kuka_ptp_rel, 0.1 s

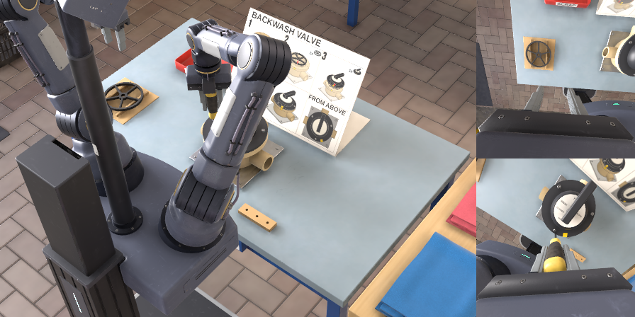R joints -19 32 34 106 -33 67 29, 334 24 259, 0 -1 -100, 65 -76 1, 29. L joints 0 -4 -17 108 -22 71 -12, 326 376 308, 0 0 -100, -1 -100 0, 46. Torso joints 566. Base. Camera -645 -980 1540, 50 47 -73, 65 -76 -5

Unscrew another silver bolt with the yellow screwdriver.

R: PTP_REL {A1 -2.33, A2 -0.46, A3 -3.00, A4 -0.13, A5 1.63, A6 -0.60, A7 11.46}
R: GRIP(0.0)
